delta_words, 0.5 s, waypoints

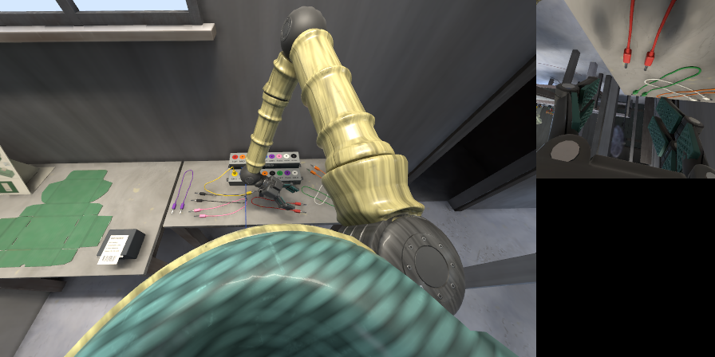R 110 731 407, 80 57 -18, 29 -11 95, 80. Base. Head -30 54. Camera 840, 0 81 58, 100 0 0

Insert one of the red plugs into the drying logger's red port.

R right 26 down 20 near 12 tipnear 7 ccw 8 tipright 5 B501500500 E501499
